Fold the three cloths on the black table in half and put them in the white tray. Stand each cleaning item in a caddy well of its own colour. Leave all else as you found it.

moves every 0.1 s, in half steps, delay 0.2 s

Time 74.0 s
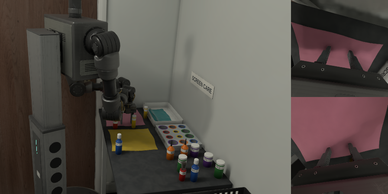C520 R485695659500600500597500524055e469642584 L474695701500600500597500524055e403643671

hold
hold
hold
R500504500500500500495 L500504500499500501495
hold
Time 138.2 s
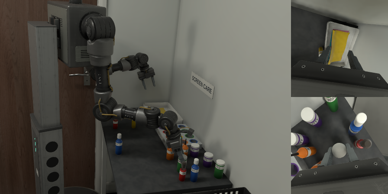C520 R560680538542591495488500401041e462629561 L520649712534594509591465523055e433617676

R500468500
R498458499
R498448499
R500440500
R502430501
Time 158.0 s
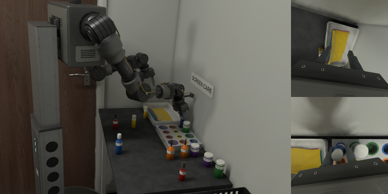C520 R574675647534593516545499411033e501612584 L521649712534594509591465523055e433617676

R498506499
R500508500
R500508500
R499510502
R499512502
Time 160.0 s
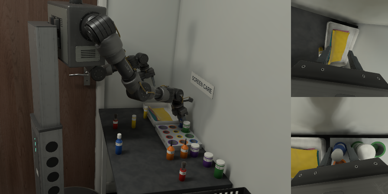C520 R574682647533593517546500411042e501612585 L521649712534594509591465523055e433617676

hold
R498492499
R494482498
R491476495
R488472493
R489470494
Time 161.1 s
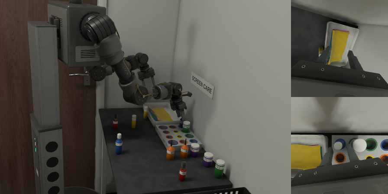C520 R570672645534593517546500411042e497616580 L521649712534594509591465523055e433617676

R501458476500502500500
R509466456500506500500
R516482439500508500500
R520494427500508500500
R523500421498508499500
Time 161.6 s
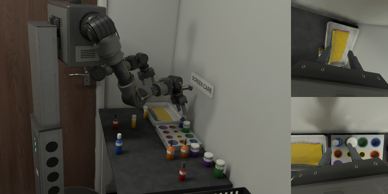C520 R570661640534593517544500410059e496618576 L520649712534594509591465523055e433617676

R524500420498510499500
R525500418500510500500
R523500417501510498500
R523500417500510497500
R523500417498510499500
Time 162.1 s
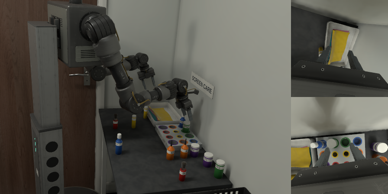C520 R576660619536592514536500407063e494621567 L521649712534594509591465523055e433617676

R523500417500510500500
R524500420501510498500
R524498420500510497500
R522498419498510499500
R523500417500510500500
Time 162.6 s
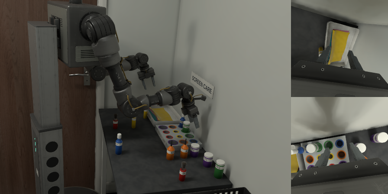C520 R582661596538592511528500404063e491623560 L521649712534594509591465523055e433617676

R525500418500510500500
R524500420498510499500
R524498420500510497500
R523498417500510497500
R522498419498510499500
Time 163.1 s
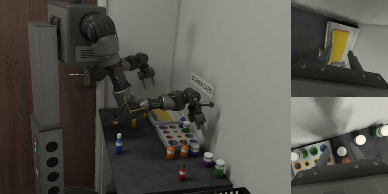C520 R588660574539592507519500402063e491623556 L521649712534594509591465523055e433617676

R523500417500510500500
R523500417501510498500
R524498420500508497500
R523498421498508499500
R519500429500508500500
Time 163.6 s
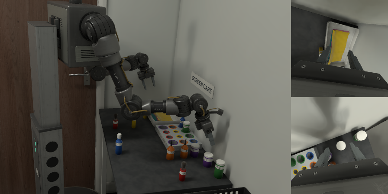C520 R594660552541591504510500400063e495622553 L521649712534594509591465523055e433617676

R517502435500508500500
R513514450498508499500
R511526463
R505536481
R500534493
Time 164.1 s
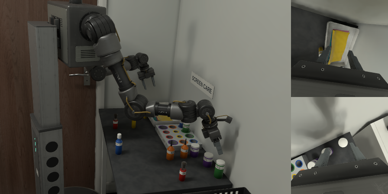C520 R599661534542591501503500400063e500619547 L521648712534594509591465523055e433617676

R498528499
R500518500
R499510502
hold
hold
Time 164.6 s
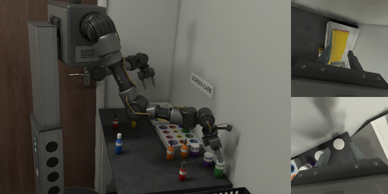C520 R600670531542591500502499400063e500619545 L521649712534594509591465523055e433617676

hold
hold
R503508500
R507516500
R510524503
R512526501
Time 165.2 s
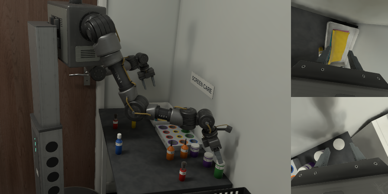C520 R600671531542591500502499400063e500619545 L520648712534594509591465523055e433617676

R512528501
R513526500
R510522500
R507516500
R504508501
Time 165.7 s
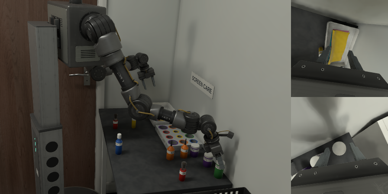C520 R604678531542591500502499400063e504617543 L521648712534594509591465523055e433617676

hold
hold
R500500500500500500495
hold
hold
R500498500500500500495
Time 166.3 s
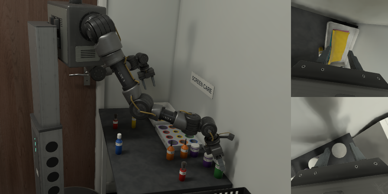C520 R604680532542591500502499400063e506616543 L520649712534594509591465523055e433617676

hold
R497500500500500500495
hold
R500500500500500500495
hold
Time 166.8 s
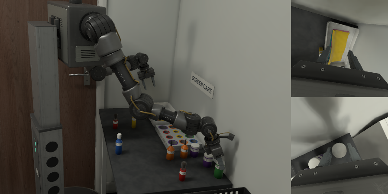C520 R604680532542591500502499400048e506616543 L521649712534594509591465523055e433617676

R500500500500500500495
hold
R500500500500500500495
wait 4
R500492500
R500482500
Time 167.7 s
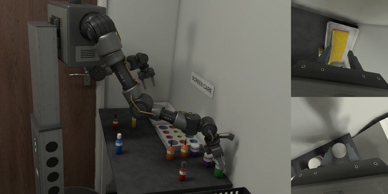C520 R604680532542591500502499400041e506616543 L520649712534594509591465523055e433617676

R499472502
R499466502
R500458500
R500450500
R499444502
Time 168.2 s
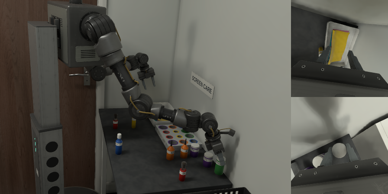C520 R604674532542591500502499400041e505617544 L521649712534594509591465523055e433617676

R498442506
R495446519500498500500
R490454535500494500500
R485474552500490500500 L499500502
R483490565500488500500
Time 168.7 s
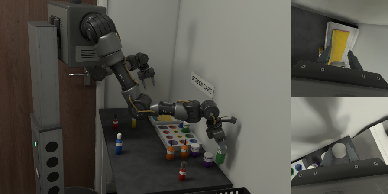C520 R604659534542591501503499400041e504617546 L521648712534594509591465523055e433617676

R480500573500488500500
R479502580502488501500
R476504580502488501500
R476502580500486500500
R476502580500486500500
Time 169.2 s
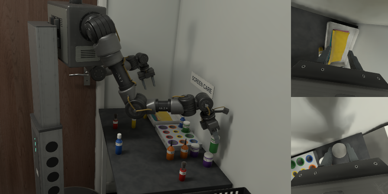C520 R599657553541591505514500401041e500620552 L520649712534594509591465523055e433617676

R478502581500486500500
R479502580501486498500
R478502581501486498500
R476502580500486500500
R476502580500488500500
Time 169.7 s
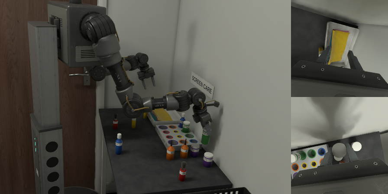C520 R593658575541591511527499404041e495622558 L520649712534594509591465523055e433617676

R476502580502486501500
R476502580502486501500
R479500577500488500500
R480500575500488500500
R480502568500488500500
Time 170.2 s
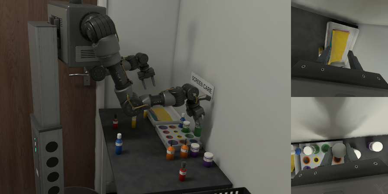C520 R587659597539591516538500408041e493622563 L520649712534594509591465523055e433617676

R481502564500488500500
R484508553502490501500
R487518543502492501500
R491530528
R496538515
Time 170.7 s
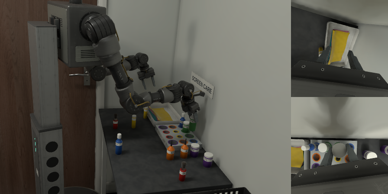C520 R582661614537591519547500412041e493621568 L520649712534594509591465523055e433617676

R499538504
R498532499
R498524499
R498516499
R500508500
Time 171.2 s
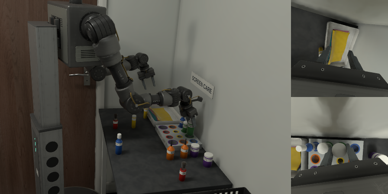C520 R582670617536591520548500412041e493621568 L520649712534594509591465523055e433617676

hold
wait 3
R498502499
R497506500
R497508500
R500508500
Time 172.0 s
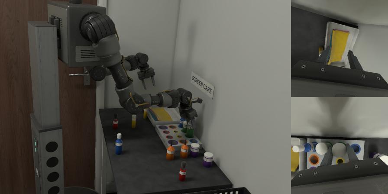C520 R582672617537591520548500412041e493621568 L520649712534594509591465523055e433617676

R500510500
R500510500
R498512499
R498514499
R498516499
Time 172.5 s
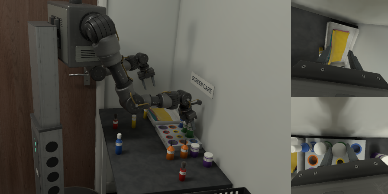C520 R581675617537591520548500412041e493621568 L520649712534594509591465523055e433617676

R500514500
hold
R500502500
hold
hold
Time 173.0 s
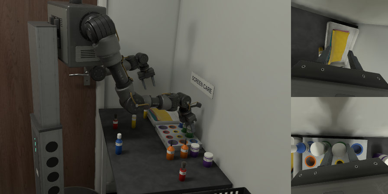C520 R581678617537591520548500412041e494621568 L520649712534594509591465523055e433617676

R500500500500500500510
R500500500500500500507
hold
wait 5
R497492498
R492482497
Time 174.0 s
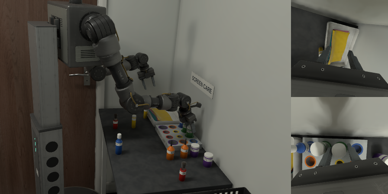C520 R581678617537591520548500412048e493621568 L520649712534594509591465523055e433617676

R489474494
R488470493
R488468493
R489466494500500500512
R489460494
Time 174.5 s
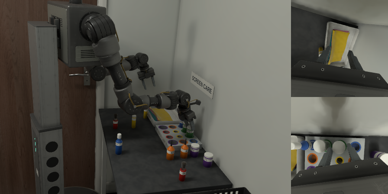C520 R579673615537591520548500412048e491622567 L520649712534594509591465523055e433617676

R487456490
R479466471500504500500
R468478453500508500500
R459490438500512500500
R455496430500514500500
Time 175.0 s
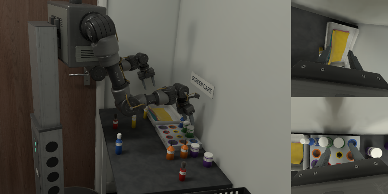C520 R576663612537591520547500412060e487624565 L520649712534594509591465523055e433617676

R455500427500516500500
R453502426500516500500
R452502425499514502500
R453500426499514502500
R453500426500516500500
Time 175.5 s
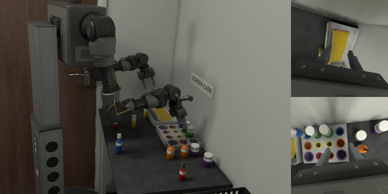C520 R563662594540591515535500406060e472629555 L520649712534594509591465523055e433617676

R453500426500516500500
R455500430500514500500
R460504437498512499500
R467512447498510499500
R473524456499508502500
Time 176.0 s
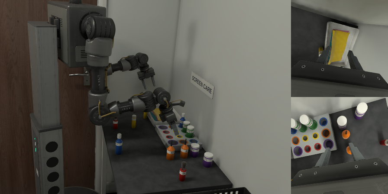C520 R551661574541591510522500403060e455630550 L520648712534594509591465523055e433617676

R482538471499506502500
R491548485
R498546493
R500542497
R500530500
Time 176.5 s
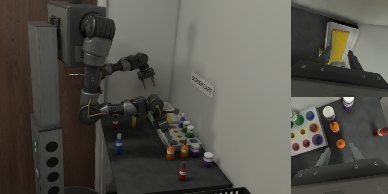C520 R544669564541591506516500401060e445629549 L520649712534594509591465523055e433617676

R499520502
R500510500
hold
hold
R499500502
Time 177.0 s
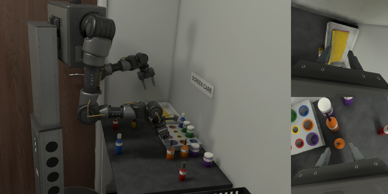C520 R544677564541591506516499401060e445629548 L520649712534594509591465523055e433617676

hold
hold
hold
R503508500
R507516500
R510522503
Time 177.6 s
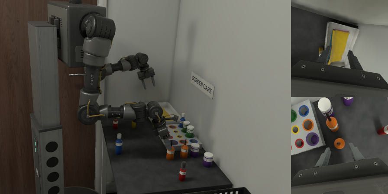C520 R544677564541591506516499401060e445629548 L520649712534594509591465523055e433617676

R514526505
R513530503
R512528501
R512522501
R509516502
